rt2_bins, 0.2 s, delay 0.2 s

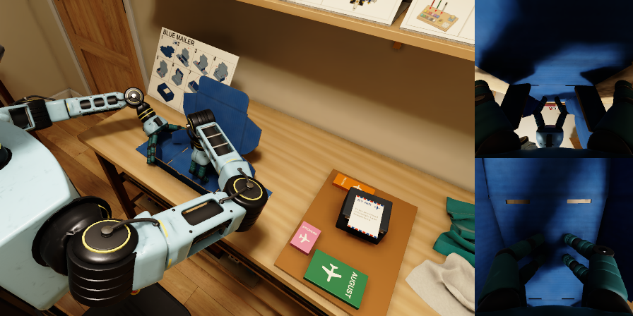R 489 -39 18, 0 0 -100, -100 1 0, 26, tips 19 -21 131, 19 21 131, -19 21 131, -19 -21 131. L 500 134 22, 0 -71 -71, 100 -1 0, 112, tips 18 90 117, 19 -94 114, -19 -94 113, -19 94 114. Base. Camera 41 -485 743, 57 40 -72, 59 -81 2

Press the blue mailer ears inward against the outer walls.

0 128 128 128 128 128 128 196 128 128 128 128 128 128 128 129 128 128 128 128 128 128 128 128 128 128 0 129 120 131 128 135 132 128 130 128 128 128 128 128 128 128
